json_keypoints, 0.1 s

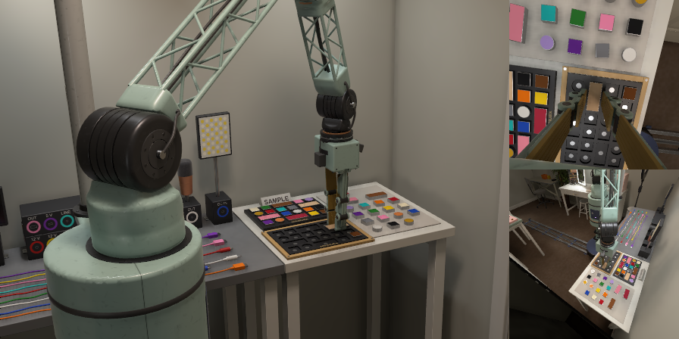R 671 416 36, 0 0 -100, -1 -100 0, 34. Base. Camera -183 -1168 795, 34 88 -32, 93 -37 -4
{"arm": {"points": [671.1, 416.1, 155.8, 670.9, 443.1, 35.8, 670.1, 389.1, 35.8]}, "base": [0.0, 0.0, 0.000]}

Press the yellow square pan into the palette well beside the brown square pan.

{"arm": {"points": [674.6, 416.6, 169.4, 674.4, 446.6, 49.4, 673.6, 386.7, 49.4]}, "base": [0.0, -0.1, 0.000]}
